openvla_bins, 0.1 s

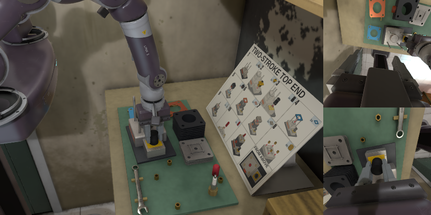R -25 93 896, 0 81 58, -96 18 -24, 29. L -90 -188 912, 0 81 58, 21 57 -80, 94. Base. Camera 677, 0 -81 -58

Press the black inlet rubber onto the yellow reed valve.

129 125 126 128 128 128 73 129 128 128 128 128 128 255 128 128 128
